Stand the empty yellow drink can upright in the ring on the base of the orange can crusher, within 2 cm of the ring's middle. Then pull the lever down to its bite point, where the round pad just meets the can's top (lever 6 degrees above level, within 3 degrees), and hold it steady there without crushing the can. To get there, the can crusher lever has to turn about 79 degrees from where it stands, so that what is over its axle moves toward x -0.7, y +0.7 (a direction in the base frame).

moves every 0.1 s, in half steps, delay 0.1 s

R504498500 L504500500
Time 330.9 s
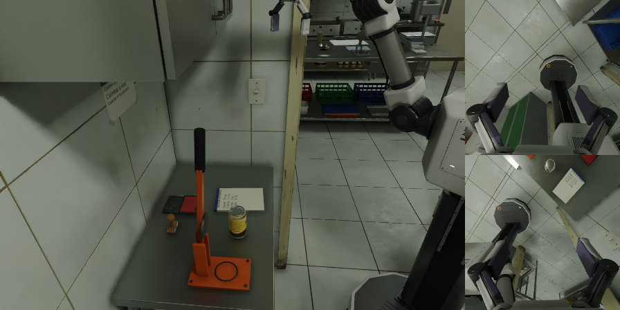C531 R541533468500600500438500578096e606516492 L628580302500600500438500578096e690516351

R496504494
R484514484500502500500
R469534471502506502500
R455554459502512504500
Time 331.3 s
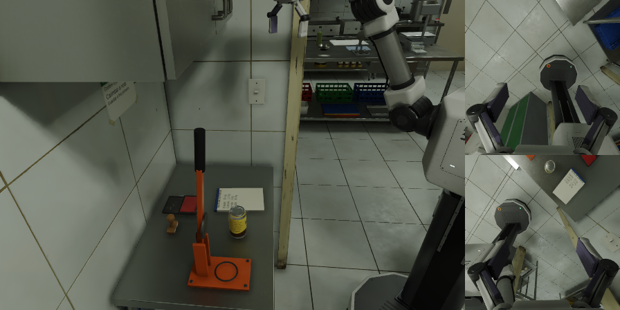C531 R537536466500600500439500579096e603517490 L628580302500600500438500578096e689516351

R451574455504520508500
R453588457504526510500
R459598463504532510500
R465600469504534512500
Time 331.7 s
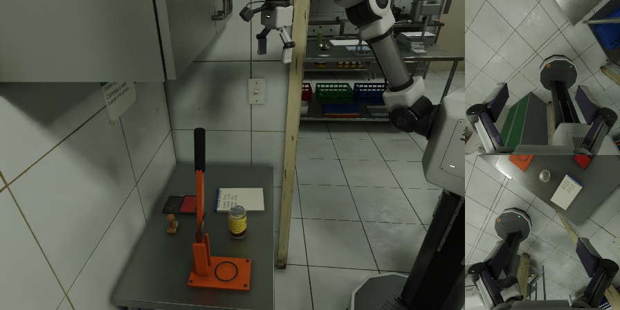C531 R527552457496600504452495588096e599519487 L628580302501600500438500578096e690516351

R468604473504536514500
R472606474506538514500 L504498500
R476608474504538514500
R478608476504538514500
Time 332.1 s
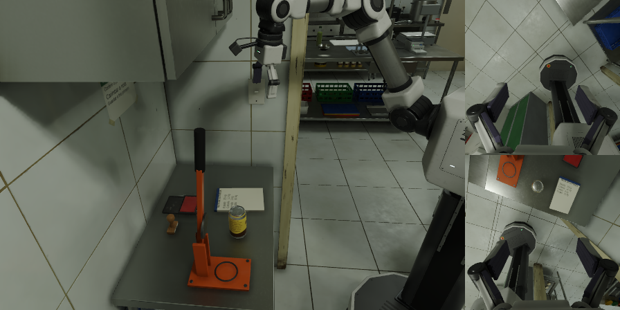C531 R521573452489599510476488596096e596521486 L628580302500600500438500578096e690516351

R480610480504538514500
R482610482504538516500
R484610484502538516500
R484612484502538516500
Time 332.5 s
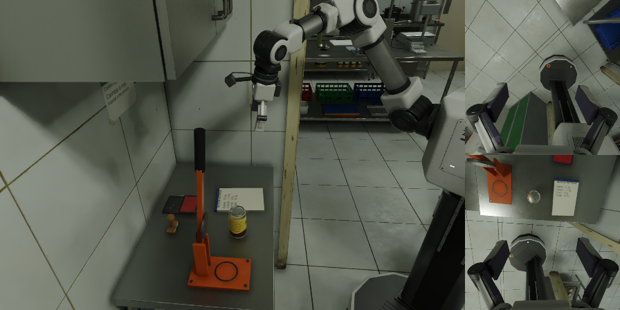C531 R516595449484597516503484599096e590525482 L628580302500600500438500578096e690516351

R486614486502536516500
R486612486502536516500
R488612488502536516500
R488612490502536518500
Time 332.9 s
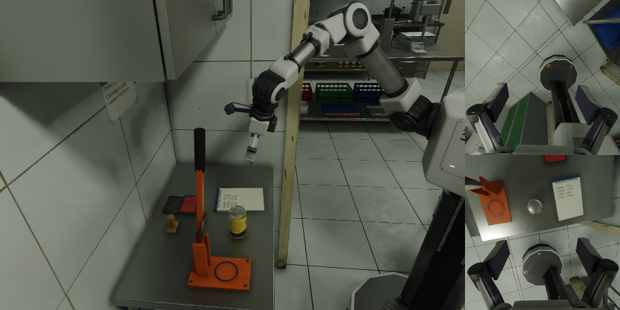C531 R513617446479595523528483594096e582531475 L628580302500600500438500578096e690516351

R490614492500534518500
R490614492500534518500
R492614494500536520500
R492614494500536520500
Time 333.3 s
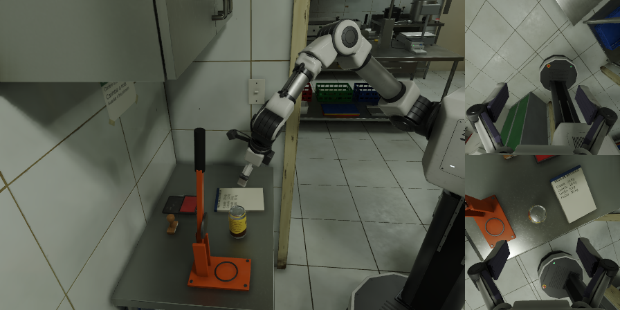C531 R510640444475592530552487584096e574541465 L628580302500600500438501578096e690516351

R494612494498534520500
R494610496498534520500
R494600500498530520500
R496588502500526518500
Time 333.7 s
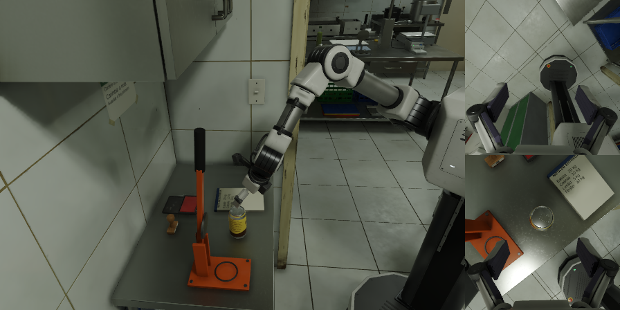C531 R508662444471589536571495570096e567554455 L628580302500600500438500578096e690516351

R498568504500520514500
R498548504500514510500
R500526504
R502510502498502502500
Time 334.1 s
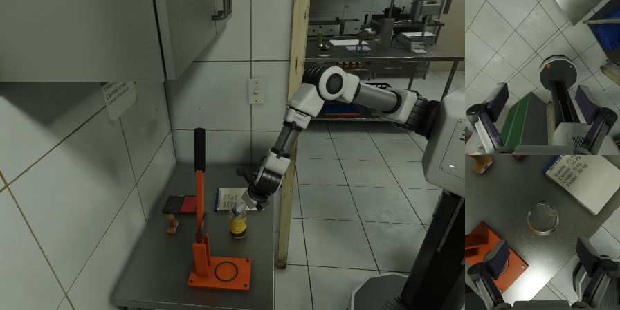C531 R507673444469586540578499562096e564563450 L628580302500600500438500578096e690516351

hold
hold
hold
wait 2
R504496502
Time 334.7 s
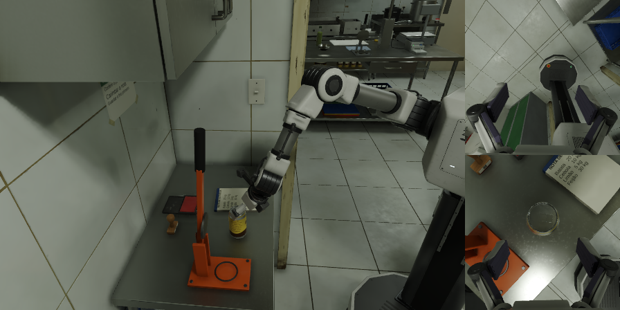C531 R507673444469587539578500562096e564563450 L628580302500600500438500578096e690516351

hold
hold
hold
R496514508
R490536518
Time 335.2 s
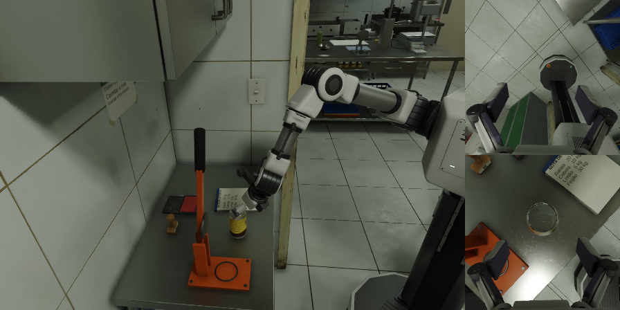C531 R507673445469587539578500562096e564563450 L628580302500600500438500578096e690516351

R481562532
R477574538
R477570538
R481558530
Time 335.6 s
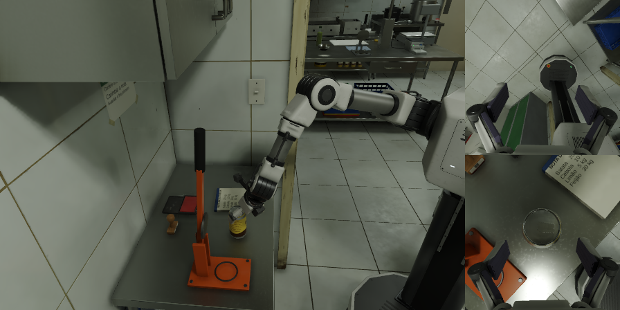C531 R503685450470587539578500562096e559575452 L628580302500600500438500578096e690516351

R486542522500500502500
R492532516
R498516508
R500504504
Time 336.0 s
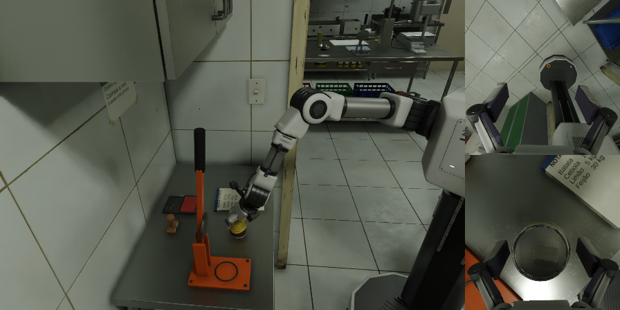C531 R500694455469587539578500562096e557581453 L628580302500600500438500578096e690516351

hold
hold
hold
R504498500500500500468
hold
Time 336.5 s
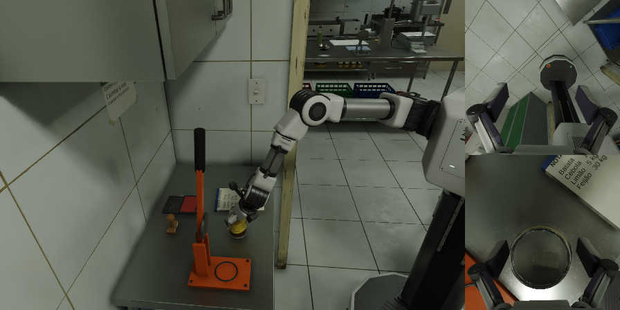C531 R500694455469587539578500562096e557582453 L628580302500600500438500578096e690516351

hold
hold
hold
hold
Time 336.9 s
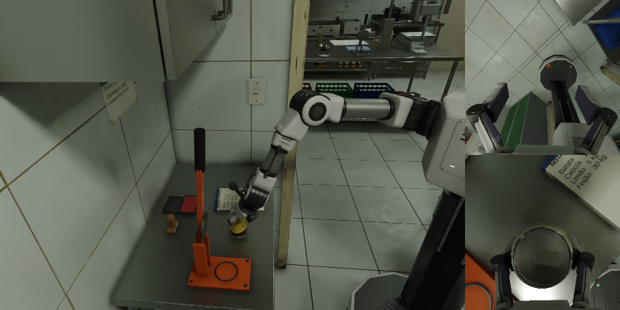C531 R500694455469587539578500562065e557582453 L628580302500600500438500578096e690516351

R504490500
R504478500
R502466500
R502458502
R504458502
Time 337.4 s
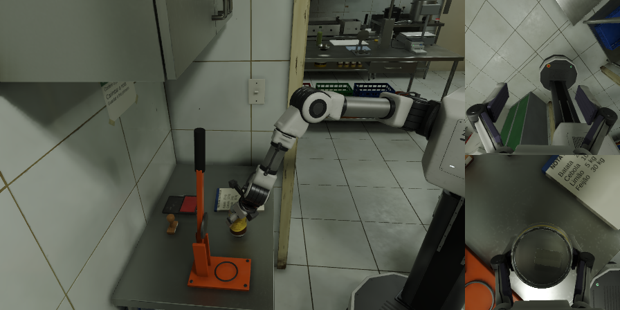C531 R500690455469587539578500562065e558577455 L628580302501600500438500578096e690516351

R504466502
R502478500
hold
R504494500
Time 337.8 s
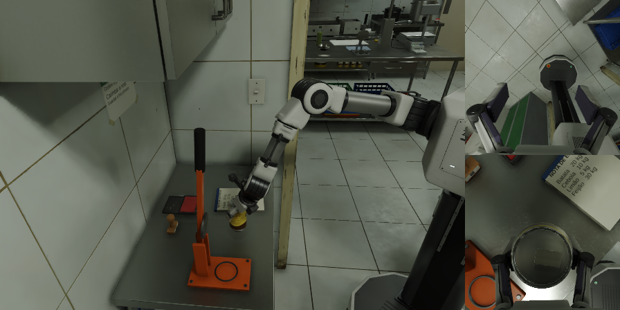C531 R500685455469587539578500562065e559574456 L628580302500600500438500578096e690516351

R504496500
hold
R502498498
R500498482502496500500
